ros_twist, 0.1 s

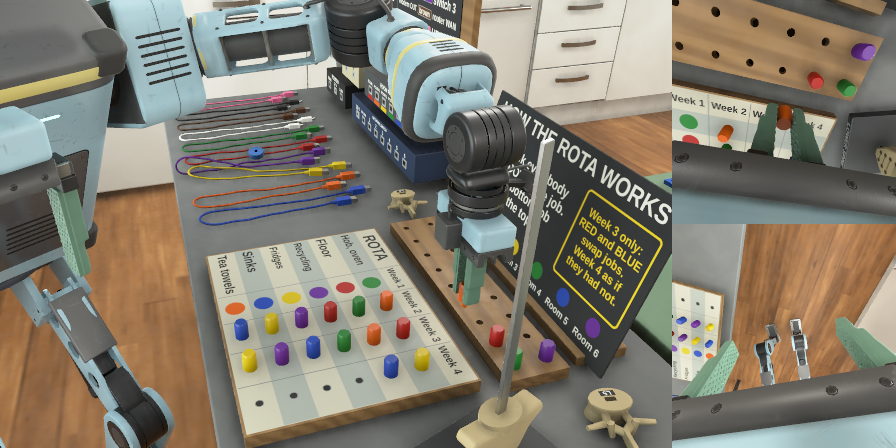R 492 -108 1043, 0 0 -100, 0 -100 0, 110. L 591 381 830, 0 0 -100, 87 -49 0, 16. Base. Camera 917 -196 1307, -60 62 -51, 72 69 -1

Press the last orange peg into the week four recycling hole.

right_twist: {linear: {x: 0.000, y: 0.000, z: 0.000}, angular: {x: 0.00, y: 0.00, z: 0.00}}
right_gripper: {position: 0.110}
left_twist: {linear: {x: -0.054, y: -0.250, z: 0.018}, angular: {x: 0.00, y: 0.00, z: 0.00}}
left_gripper: {position: 0.000}
cmd_vel: {linear: {x: 0.000, y: 0.000}, angular: {z: 0.00}}
